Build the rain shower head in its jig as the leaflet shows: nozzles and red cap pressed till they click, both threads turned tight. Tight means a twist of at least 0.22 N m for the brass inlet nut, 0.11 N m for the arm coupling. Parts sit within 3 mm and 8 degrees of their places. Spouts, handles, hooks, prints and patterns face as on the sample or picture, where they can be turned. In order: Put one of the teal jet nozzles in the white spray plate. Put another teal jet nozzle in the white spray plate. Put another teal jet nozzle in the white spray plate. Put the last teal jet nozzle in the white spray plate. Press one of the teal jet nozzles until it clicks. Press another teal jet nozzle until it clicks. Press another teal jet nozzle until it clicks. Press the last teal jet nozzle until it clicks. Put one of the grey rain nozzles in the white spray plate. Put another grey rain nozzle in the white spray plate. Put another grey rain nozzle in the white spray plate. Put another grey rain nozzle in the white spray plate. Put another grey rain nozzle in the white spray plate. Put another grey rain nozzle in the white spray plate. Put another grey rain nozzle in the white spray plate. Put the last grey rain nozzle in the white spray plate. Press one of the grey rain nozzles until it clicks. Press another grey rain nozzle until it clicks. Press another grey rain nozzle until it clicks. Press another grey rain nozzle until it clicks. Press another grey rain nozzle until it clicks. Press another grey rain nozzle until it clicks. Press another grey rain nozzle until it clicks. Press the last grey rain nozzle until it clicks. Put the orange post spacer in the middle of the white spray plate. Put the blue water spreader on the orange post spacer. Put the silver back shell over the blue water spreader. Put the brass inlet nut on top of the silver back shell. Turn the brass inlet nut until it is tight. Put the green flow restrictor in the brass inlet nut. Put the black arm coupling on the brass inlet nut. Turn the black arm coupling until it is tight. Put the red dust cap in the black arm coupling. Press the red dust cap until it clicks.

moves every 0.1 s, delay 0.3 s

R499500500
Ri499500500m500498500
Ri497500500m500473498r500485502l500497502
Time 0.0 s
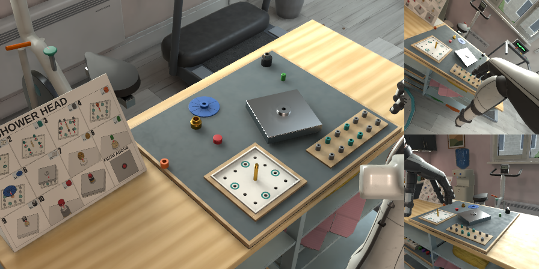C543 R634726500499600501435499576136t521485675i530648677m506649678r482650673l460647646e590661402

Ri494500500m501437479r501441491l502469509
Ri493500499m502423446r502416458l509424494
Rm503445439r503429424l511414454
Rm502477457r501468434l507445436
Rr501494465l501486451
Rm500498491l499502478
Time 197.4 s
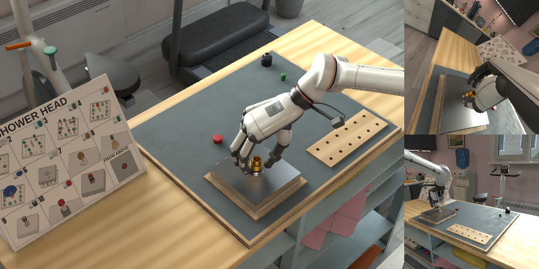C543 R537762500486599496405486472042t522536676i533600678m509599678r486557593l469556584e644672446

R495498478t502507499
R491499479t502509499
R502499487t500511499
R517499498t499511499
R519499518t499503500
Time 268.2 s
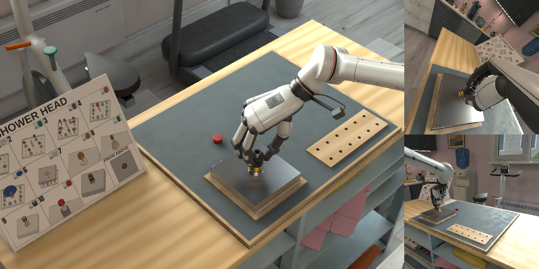C543 R538758502487599496405486471026t521544676i534591678m509591678r486557586l471557577e644672446

R501499500500505501500
R501499500500504500500
R501498500500504500500r500502499l500501499
R501498500501504500500
R501499500501504501500
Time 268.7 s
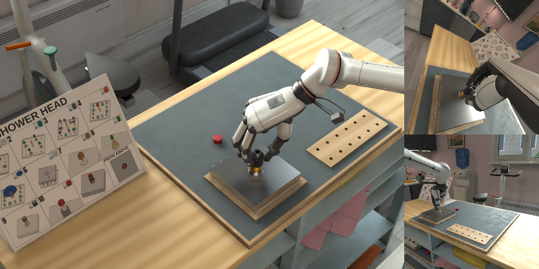C543 R538758502486599497403486481026t521544676i533591678m508591678r486558581l469558573e647672444

R501499500500504501500r499502499
R501498500500504500500
R501498500500504500500
R501499500500503501500
R501499500500503501500
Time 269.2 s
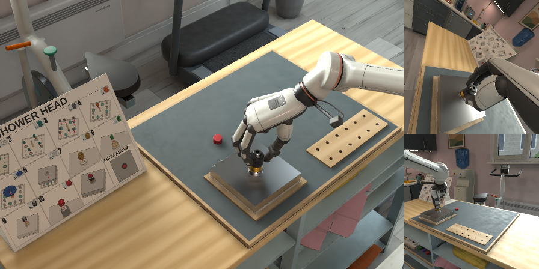C543 R538758501486599498402486488026t521544676i533591677m508591678r486561580l469559572e649672442

R501498500500504500500
R501498500500504500500
R501499500500504500500
R501499500500504501500
R501498500500504501500
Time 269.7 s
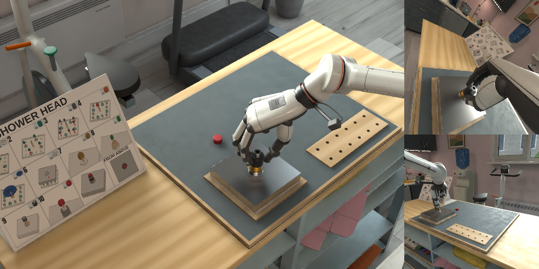C543 R538758501486599499401486494026t521543676i533591677m508591678r485561579l469559572e650672440

R501498500501504500500
R500498500501504500500
R501499500500504501500
R501499500500504501500
R501499500500500500500
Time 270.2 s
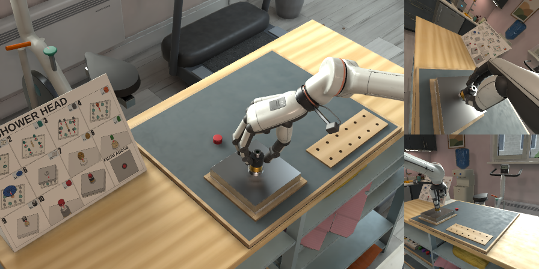C543 R538758501487599500401487501026t520543676i533590677m509591678r485561579l469559572e652672439

hold
Rt506525492
hold
hold
Rt505521493i499490497m500488495
